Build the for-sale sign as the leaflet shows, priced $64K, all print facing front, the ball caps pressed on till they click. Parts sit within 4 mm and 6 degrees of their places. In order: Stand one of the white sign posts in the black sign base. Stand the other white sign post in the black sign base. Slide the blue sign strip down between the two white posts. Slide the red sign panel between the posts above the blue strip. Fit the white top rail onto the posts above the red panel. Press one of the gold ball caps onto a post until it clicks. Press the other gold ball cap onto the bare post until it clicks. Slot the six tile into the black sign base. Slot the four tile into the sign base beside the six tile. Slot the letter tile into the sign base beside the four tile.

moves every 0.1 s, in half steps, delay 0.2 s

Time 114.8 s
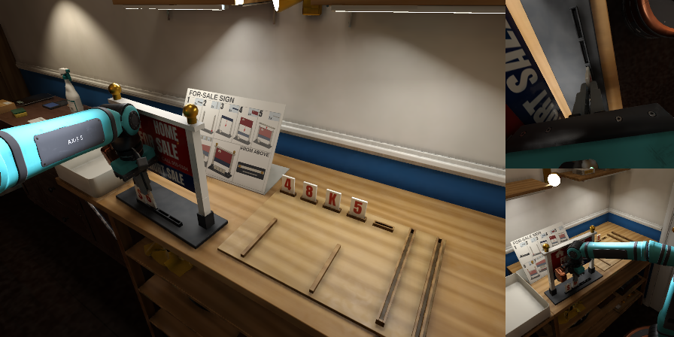C531 R416628436506599508438510422005

R502512498
R500510498
R500506498
hold
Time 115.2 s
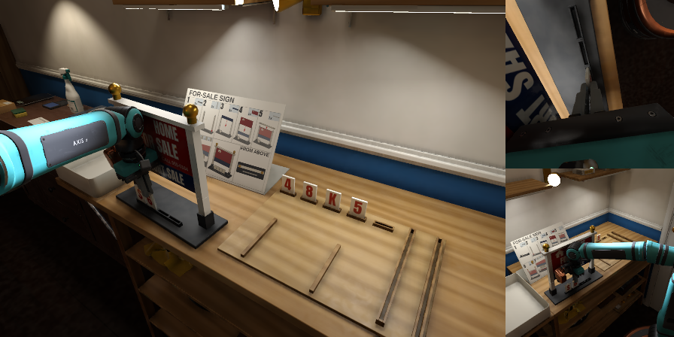C531 R416631437505600506438508422005

hold
R498502498500500500525
hold
hold
R500496498
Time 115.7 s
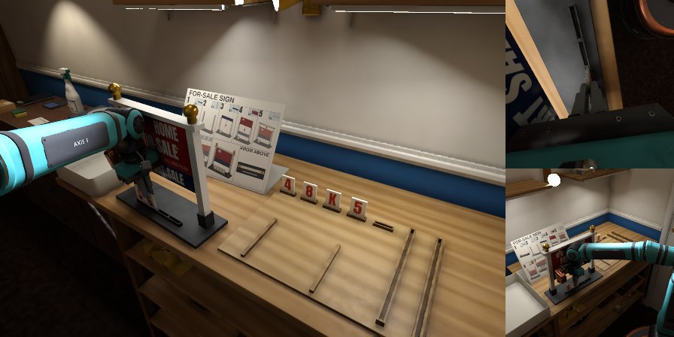C531 R416632437505600506438507422017

R500484498
R499464496505500497500
R490446478509500494500
R477438447514500488500
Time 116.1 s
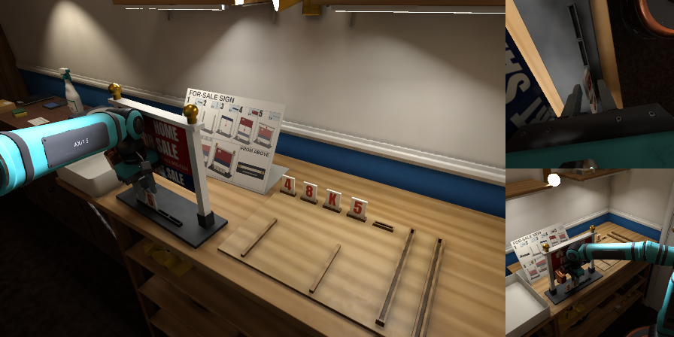C531 R416632437505600506438507422030

R490446419515500486500
R528462405512500488500
R570480407508500489500
R597492414
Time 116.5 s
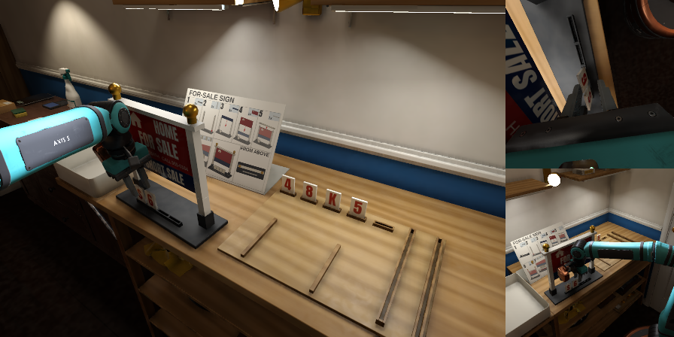C531 R414623430510599512439516423030

R609496416501498492500
R612498419501498494500
R612496419501498492500
R612498419501500494500
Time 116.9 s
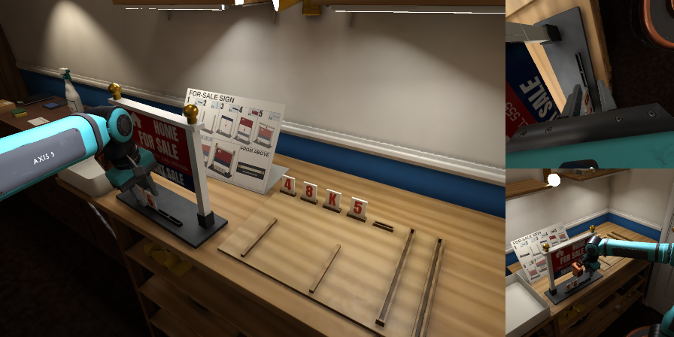C531 R427621415515598516440521423030

R612498419501500492500
R612498419
R614498419499500492500
R614498419499500492500
